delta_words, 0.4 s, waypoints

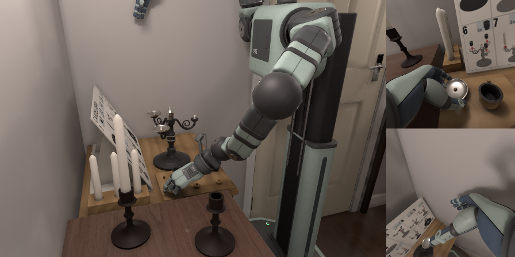R -196 -25 1070, -25 89 -39, -36 28 89, 81, tips 13 -10 103, 18 89 104, 3 90 105, -11 90 102. L -62 485 715, -36 83 42, 76 0 65, 35, tips 13 -6 104, 13 -71 105, 5 -37 62, -8 -34 55. Base. Camera 515, 0 38 93, 100 1 0

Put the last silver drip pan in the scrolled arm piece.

R right 0 tipaway 0 L up 12 away 1 close 17t501487499i501513499m500500495r500500496 B500500500
